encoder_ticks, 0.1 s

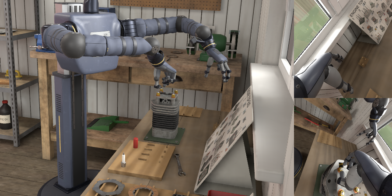R joints 93 28 -94 101 105 -51 -22, 467 34 189, 0 0 -100, 0 100 0, 10, tips 17 29 106, 18 65 108, 6 43 74, -10 40 66, -21 39 60. L joints 104 70 -104 109 70 -59 44, 555 332 208, -1 0 -100, -100 4 1, 94, tips 15 8 124, 24 -101 125, 6 -101 125, -10 -41 66, -21 -39 60. Torso joints 640. Base. Camera 1395 -1182 608, -61 74 -29, 76 65 4
3106,2365,975,3196,3240,1464,1801,10,17,29,106,18,65,108,6,43,74,-10,40,66,-21,39,60,3236,2846,862,3293,2847,1375,2543,94,15,8,124,24,-101,125,6,-101,125,-10,-41,66,-21,-39,60,640,0,0,2048

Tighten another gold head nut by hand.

3095,2366,970,3198,3228,1473,1801,10,17,29,106,18,65,108,6,44,74,-10,40,66,-21,39,60,3236,2846,862,3293,2847,1375,2543,94,15,7,124,24,-101,125,6,-101,125,-10,-41,66,-21,-39,59,640,0,0,2048
